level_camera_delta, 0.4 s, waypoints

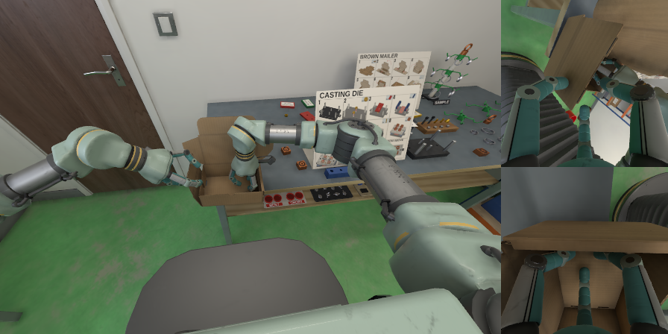R -17 544 412, 0 100 3, -42 2 -91, 33, tips 0 -25 147, 21 12 146, -21 12 147. L -175 425 346, 63 73 27, 17 -47 87, 55, tips 0 35 147, 31 -18 147, -31 -18 147. Base. Head -8 48. Camera 561, 0 74 67, 100 0 0

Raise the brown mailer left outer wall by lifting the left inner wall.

R501516501501499500511t500498500i508509505m499501501 L483479478489496502498t500499500i497502499m500501500 B500500500
